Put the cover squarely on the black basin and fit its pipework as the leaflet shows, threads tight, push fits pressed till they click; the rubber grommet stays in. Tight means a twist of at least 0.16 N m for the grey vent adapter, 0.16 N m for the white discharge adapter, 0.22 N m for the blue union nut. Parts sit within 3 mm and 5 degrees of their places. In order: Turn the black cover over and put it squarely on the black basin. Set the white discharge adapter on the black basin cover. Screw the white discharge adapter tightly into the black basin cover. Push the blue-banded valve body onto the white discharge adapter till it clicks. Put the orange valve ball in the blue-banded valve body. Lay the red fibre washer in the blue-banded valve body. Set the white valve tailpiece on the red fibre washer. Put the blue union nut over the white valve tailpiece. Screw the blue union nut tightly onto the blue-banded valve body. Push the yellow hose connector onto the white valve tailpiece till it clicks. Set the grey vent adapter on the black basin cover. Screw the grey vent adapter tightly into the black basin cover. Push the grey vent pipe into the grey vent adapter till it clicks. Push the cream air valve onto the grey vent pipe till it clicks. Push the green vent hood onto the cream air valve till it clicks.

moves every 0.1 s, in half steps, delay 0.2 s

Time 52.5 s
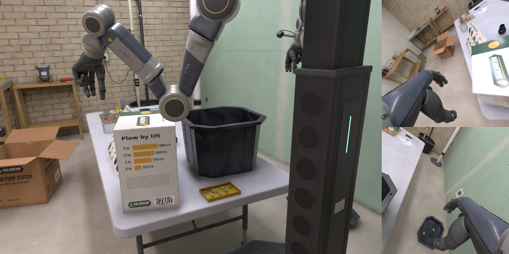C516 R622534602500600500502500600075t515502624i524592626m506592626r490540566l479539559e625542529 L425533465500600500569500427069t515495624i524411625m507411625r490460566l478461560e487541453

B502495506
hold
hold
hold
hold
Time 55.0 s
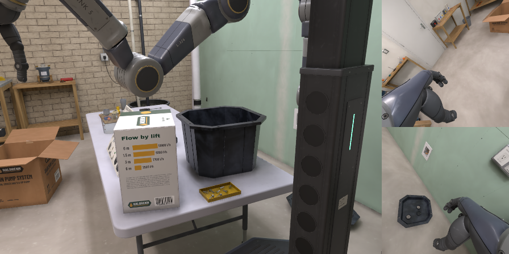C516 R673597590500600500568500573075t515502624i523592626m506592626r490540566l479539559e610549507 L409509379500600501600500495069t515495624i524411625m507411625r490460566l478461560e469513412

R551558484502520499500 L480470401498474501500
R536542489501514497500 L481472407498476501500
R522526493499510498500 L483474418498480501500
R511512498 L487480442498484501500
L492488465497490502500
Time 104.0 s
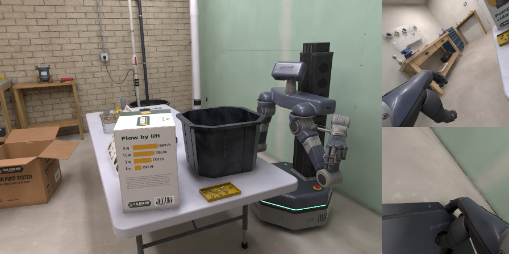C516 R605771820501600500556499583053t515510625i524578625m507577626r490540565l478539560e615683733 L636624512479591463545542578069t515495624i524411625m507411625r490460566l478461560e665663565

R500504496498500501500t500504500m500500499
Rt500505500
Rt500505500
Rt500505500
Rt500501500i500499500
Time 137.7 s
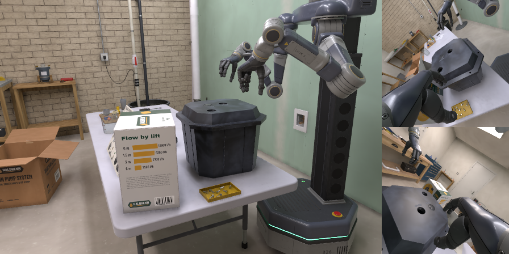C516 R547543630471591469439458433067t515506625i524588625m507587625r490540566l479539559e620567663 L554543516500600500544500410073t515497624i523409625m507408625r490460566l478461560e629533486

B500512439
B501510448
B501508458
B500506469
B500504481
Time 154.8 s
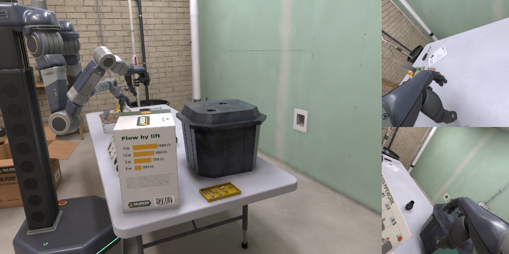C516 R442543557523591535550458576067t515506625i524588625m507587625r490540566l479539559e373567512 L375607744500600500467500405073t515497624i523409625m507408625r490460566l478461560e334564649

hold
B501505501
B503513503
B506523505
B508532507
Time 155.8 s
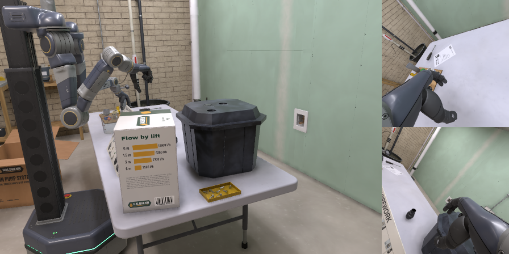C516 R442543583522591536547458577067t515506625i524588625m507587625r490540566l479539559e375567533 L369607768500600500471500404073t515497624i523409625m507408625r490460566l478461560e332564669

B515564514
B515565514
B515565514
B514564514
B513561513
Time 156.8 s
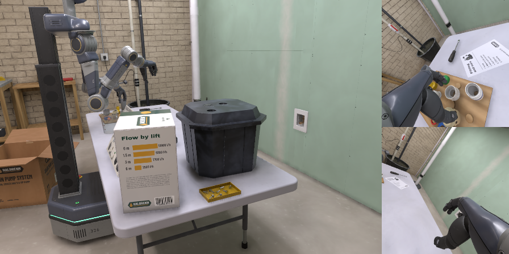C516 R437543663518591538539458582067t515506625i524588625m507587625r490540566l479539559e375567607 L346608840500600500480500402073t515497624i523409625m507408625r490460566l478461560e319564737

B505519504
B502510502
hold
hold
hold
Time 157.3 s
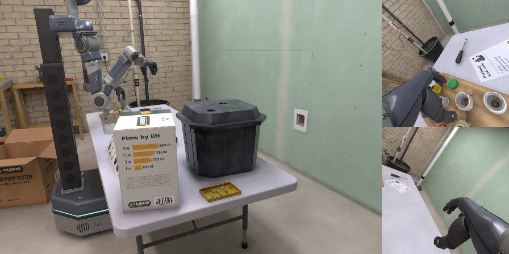C516 R436543677518591538538458582067t515506625i524588625m507587625r490540566l479539559e374567622 L341608852500600500482500402073t515497624i523409625m507408625r490460566l478461560e315564751

hold
hold
L500516500
L501534497
L502546496
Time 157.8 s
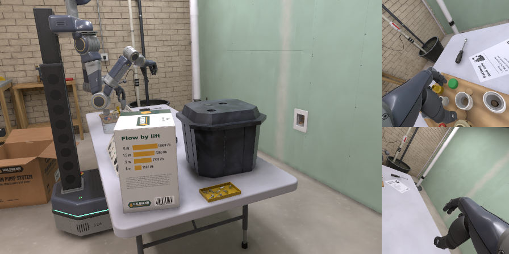C516 R436543676518591538538458582067t515506625i524588625m507587625r490540566l479539559e374567622 L341608852500600500482500402073t515497624i523409625m507408625r490460566l478461560e315564751

L503554498
L502560499
L502560499
L502556499
L502552499t500495500i500506500m500504500
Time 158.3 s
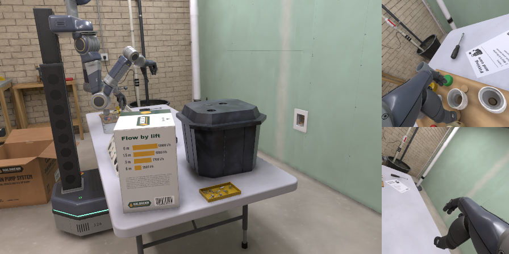C516 R436543676518591538538458582067t515506625i524588625m507587625r490540566l479539559e374567622 L342623851500600500482500402073t515497624i523409625m507408625r490460566l478461560e316564751

L500542500t500487500i500513500m500512500
L500528500i500513500m500512500
L499514498t500489500i500513500m500512500
Lt501500500i500501500m500512500
Lt501494499i500502500m500502499r500500499
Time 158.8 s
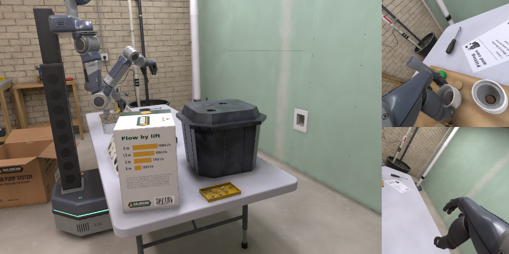C516 R436543676518591538538458582067t515506625i524588625m507587625r490540566l479539559e374567622 L343635852500600500482500402052t514487624i523420625m507419625r490460566l478461560e317563753

Lt502484498i500505499m499503498r500500497l501500497
Lt501475496i499509499m499506497
Lt501479497r500500497
Lt501478497i499513499m500511498r500500497l501499497
Li499513498r500500497
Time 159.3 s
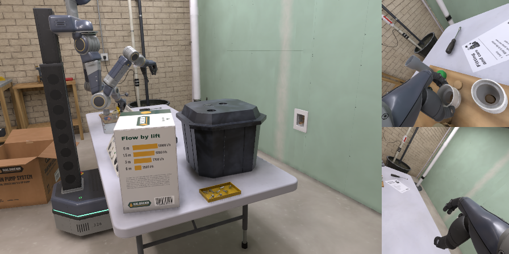C516 R436543676518591538538458582067t515506625i524588625m507587625r490540566l479539559e374567622 L343635852500600500482500402049t515485624i524421625m506421625r490460563l479461557e318563753

L499496498r500500497l500500498
L499476498500502500500t502478496i499512498r500500497l500500498
L500448500500506500500
L503420498500512500500
L509402492500516500500r499499498l500499498e486502492
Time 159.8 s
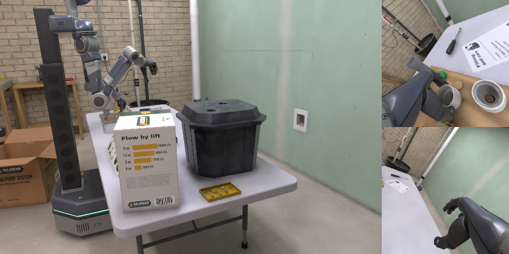C516 R436543676518591538538458582067t515506625i524588625m507587625r490540566l479539559e374567622 L343632851500600500481500402049t515486624i524422625m506421625r491460559l479460553e317563753

L517398482500522500500e486500492
L529402472499526498500
L546414461499530498500r500498499l500499499
L559426451500534500500
L566440444500536500500
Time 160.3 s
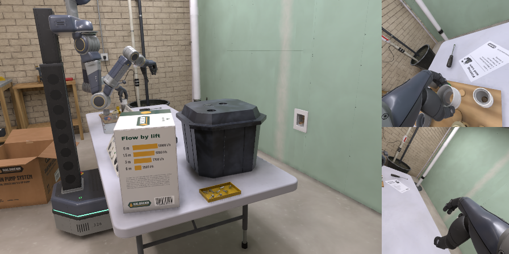C516 R436543676518591538538458582067t515506625i524588625m507587625r490540566l479539559e374567622 L348606847500600500462500407049t515486624i524422625m506421625r490459557l478459551e315564750

L573452439500538500500
L576460437499538498500
L577466435499536498500
L577468435498536501500e502498506
L577468435498538501500e500496514
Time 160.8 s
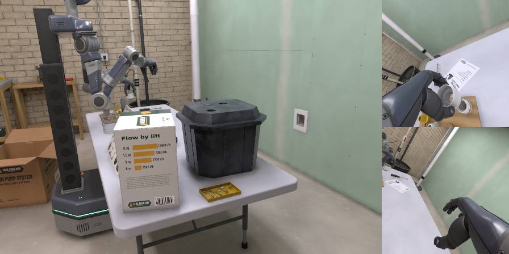C516 R436543676518591538538458582067t515506625i524588625m507587625r490540566l479539559e374567622 L368592831500600500433500426049t515486624i524422625m506421625r490457556l478458551e316565747

L575468436499536498500e504496517
L577468435499536498500
L577466435500536500500
L577468435500536500500
L577468435499534498500
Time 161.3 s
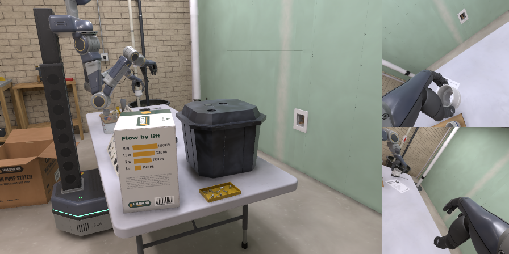C516 R436543676518591538538458582067t515506625i524588625m507587625r490540566l479539559e374567622 L389584813499600500411499454049t515486624i524423625m506421625r490457556l478458551e318564751

L577466435499534498500
L577466435499534498500
L577468435499534498500e533474548
L577468435500534500500e538470549
L575468436500534500500e550468544
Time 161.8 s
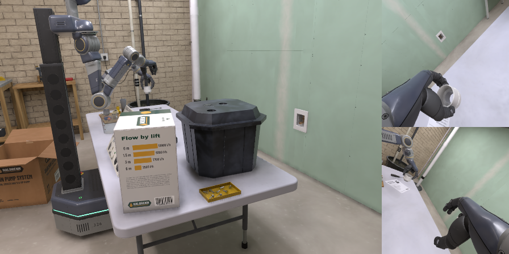C516 R436543676518591538538458582067t515506625i524588625m507587625r490540566l479539559e374567622 L411575795500600500401500486049t515486624i524422625m506421625r490457556l478458551e324560761

L576468433499532498500e557468537
L577466435501532497500
L577466435501532497500
L577468435499532498500
L577468435500532500500
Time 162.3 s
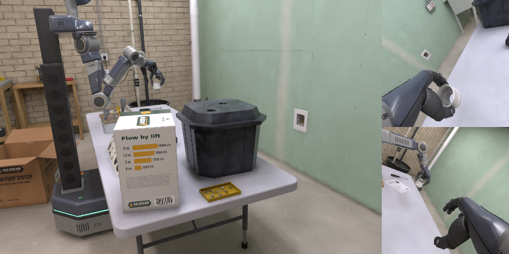C516 R436543676518591538538458582067t515506625i524588625m507587625r490540566l479539559e374567622 L433566777499600500402499518049t515486624i524422625m506421625r490457556l478458551e339551773

L575466436500532500500
L575466436499532498500
L572468438499530498500
L559474448501524497500
L542480462501518497500
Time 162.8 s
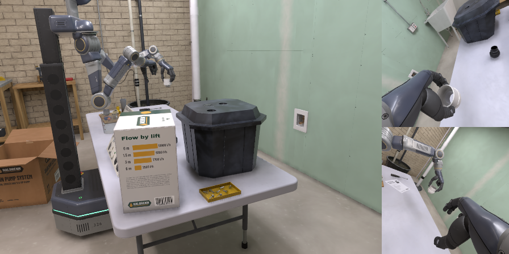C516 R436543676518591538538458582067t515506625i524588625m507587625r490540566l479539559e374567622 L455558759499600500412499548049t515486624i524422625m506421625r490457556l478458551e361538775

L520488480499510498500
hold
L498500501
Le499494506
hold
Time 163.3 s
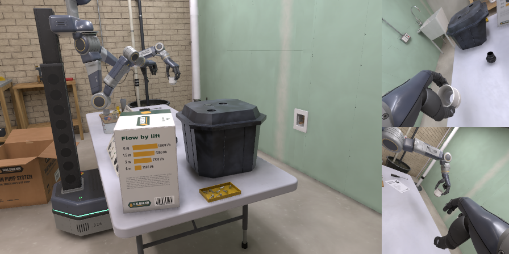C516 R436543676518591538538458582067t515506625i524588625m507587625r490540566l479539559e374567622 L463554752500600500418500558049t515486624i524422625m506421625r490457556l478458551e372530772

hold
B500499499
B502495494
B505487485
R501500494 B509477475
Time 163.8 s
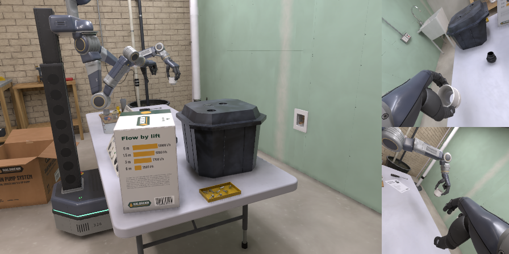C516 R436543675518591538538458582067t515506625i524588625m507587625r490540566l479539559e374567622 L464555752500600500418500558049t515486624i524423625m506421625r490457556l478458551e372530772

B512467465
B515459455
B517452447
B518447441
L496496498 B519443436
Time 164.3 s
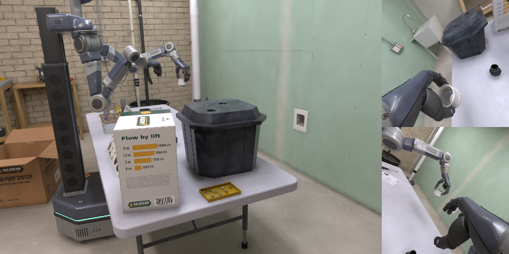C516 R447543647523591535549458577067t515506625i524588625m507587625r490540566l479539559e378567605 L485555720500600499426500568049t515486624i524422625m506421625r490457556l478458551e393530755

B520439433
B521437431
B521437430
B520439432
B519442436
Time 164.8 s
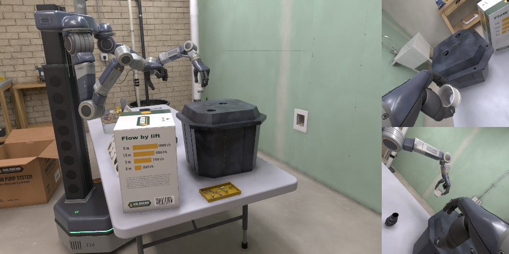C516 R458543589531591529566458562067t515506625i524588625m507587625r490540566l479539559e381567567 L513555649500600500446500584049t515486624i524422625m506421625r490457556l478458551e432530708

B518446440
B517452446
L498498504 B514459454
B512467463
B509476473
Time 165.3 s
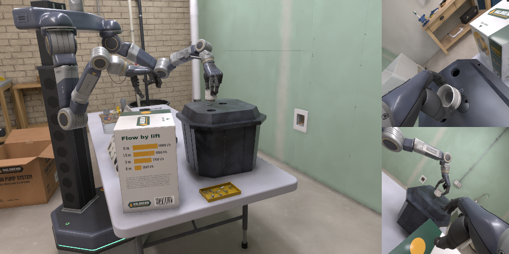C516 R455543534537591521579458545067t515506625i524588625m507587625r490540566l479539559e374567530 L521555580500600500467500594049t515486624i524422625m506421625r490457556l478458551e457530655

B506485483
hold
hold
hold
hold
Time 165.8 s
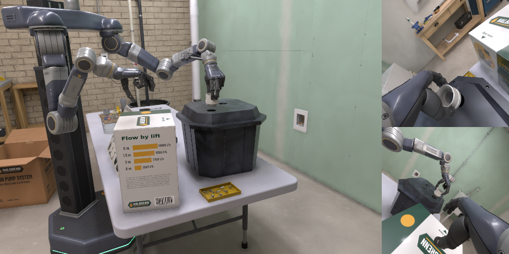C516 R451543518538591518582458539067t515506625i524588625m507587625r490540566l479539559e369567517 L521554559500600500474500597049t515486624i524422625m506421625r490457556l478458551e463530634

hold
hold
hold
hold
hold
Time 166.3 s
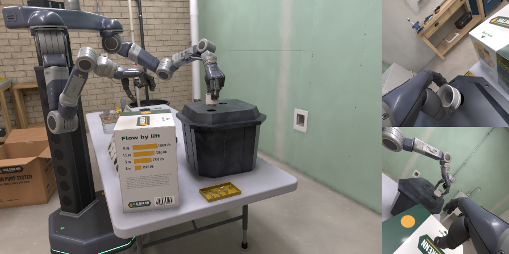C516 R451543518538591518582458539067t515506625i524588625m507587625r490540566l479539559e369567517 L521555560500600500474500596049t515486624i524422625m506421625r490457556l478458551e463530634

L494506499
L491516494
L491522494
L493522497i498512498m501510498
L494520499
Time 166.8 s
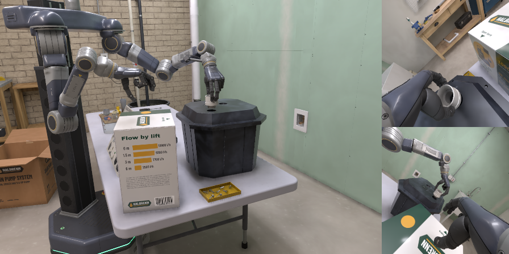C516 R451543518538591518582458539067t515506625i524588625m507587625r490540566l479539559e369567517 L520557559500600500474500596049t515486624i524422625m506421625r490457556l478458551e463531634

L497518499
L498512501
hold
hold
Lt501488498i499506499m500505499
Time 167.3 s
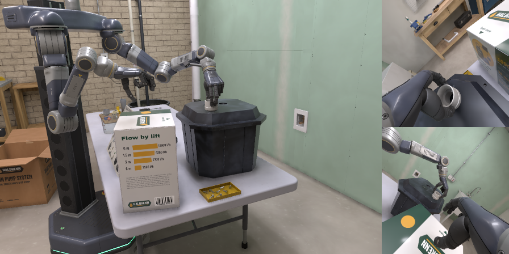C516 R451543518538591518582458539067t515506625i524588625m507587625r490540566l479539559e369567517 L520562559500600500474500596049t514486624i523422625m507421625r490457556l478458551e461533634

Lt501500500i500501500m500501500
Lt500501500i500498500m500499500
Lt500502500i500497500m500497500
Lt500503500i500496500m500496500
Lt500506500i500494500m500494500r500501502l500501501
Lt500504500r500503503l501502505
Lt501502500m499497500r500502506l500501504
Lr500501504l501502504
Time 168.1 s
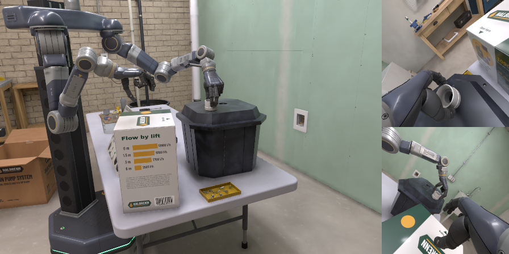C516 R451543518538591518582458539067t515506625i524588625m507587625r490540566l479539559e369567517 L520562559500600500474500596059t514491624i524417625m507416625r490458556l478459551e461534634

Lm499500500r500500503l500501504
L498498501500476500500r500500502l501501504
L498498501500434500500r500500502
L498500501500408500500r500500502
L497498499500400500500r500500502
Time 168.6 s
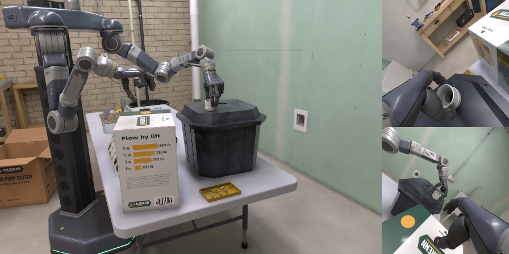C516 R451543518538591518582458539067t515506625i524588625m507587625r490540566l479539559e369567517 L520562559500600500467500594064t515493624i524415625m506414625r490460563l479461558e460535634

L497498499500398500500r500500502
L499498498502396499500e503500456
L499498498502396499500
L500498500500396500500
L498498501500420500500
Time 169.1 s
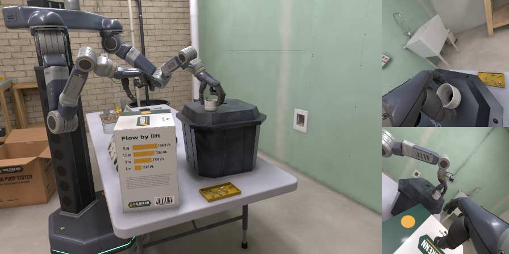C516 R451543518538591518582458539067t515506625i524588625m507587625r490540566l479539559e369567517 L520562559500600500404500529064t515493624i524415625m506414625r490460566l479461559e457540630

L496498500502462499500
Lt500491500i500509500m500508500
L499500503t500488500i500512500m500512500
Lt500489500m500511500
Lt500499500i500499500m500499500r500500499
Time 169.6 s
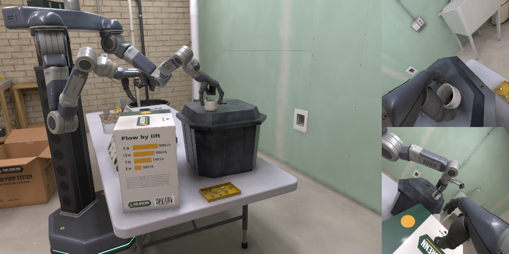C516 R451543518538591518582458539067t515506625i524588625m507587625r490540566l479539559e369568516 L520562559501600499404500473060t515491624i524417625m506416625r490460566l479461559e458537618

Lm500497499r500500498l500499498
Lt500498500r500500497
Lt500495500i499504500m500503500r500500497l500500498
Lt500496500r500499498l500500498
Lm500503500r500499498l500499498
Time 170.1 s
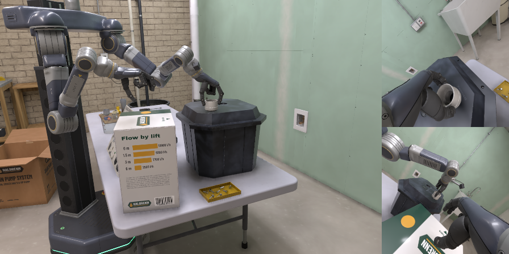C516 R451543518538591518582458539067t515506625i524588625m507587625r490540566l479539559e369568517 L520562559500600500404500474053t515487625i524419625m506418625r490460564l479461558e458537617

hold
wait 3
L498500501500546500500e500508540
L498500501501592502500
L498500504500608500500
L498500504498608501500
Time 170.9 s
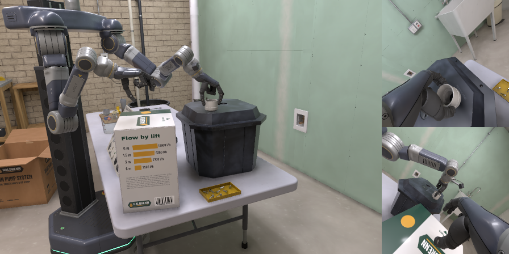C516 R451543518538591518582458539067t515506625i524588625m507587625r490540566l479539559e369567517 L520562559500600500401500488051t515486625i523420626m506420625r490459561l478460555e458538621

L497500502498606501500
L498500501498602501500
L498500501498600501500e522466512
L498500501498600501500
L499500503499596498500
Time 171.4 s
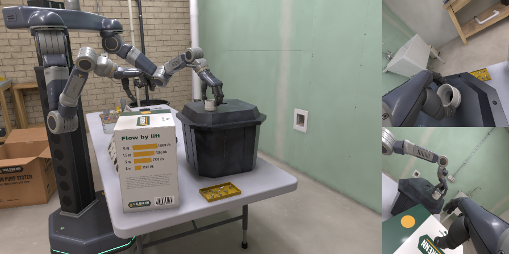C516 R451543518538591518582458539067t515506625i524588625m507587625r490540566l479539559e369567517 L520562559500600500436499577051t516486625i523420626m506420625r490459561l478460555e458538635

L498500501499594498500
L498500501500580500500t499497500i500502500m500501500
L498498501498544501500t500499500i500501500
L498498501500502500500t500501500i500499500m500499500
L498500501502456499500t500502500i500497500m500497500
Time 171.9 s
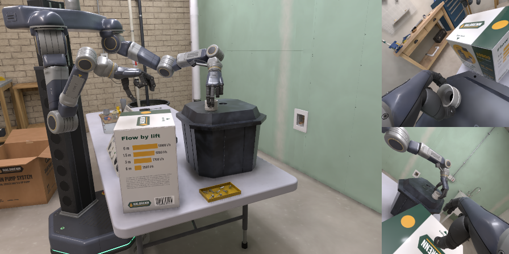C516 R451543518538591518582458539067t515506625i524588625m507587625r490540566l479539559e369567517 L520562559500600500518500598051t516486625i523420626m506420625r490459561l478460555e466524627

L497500502500422500500t500503500i500496500m500496500
L496498500499408498500t500503500
L497498499499400498500r500500501l500500501e455570507
L497498499500396500500r500500502l500501502
L497498499500396500500l501501503
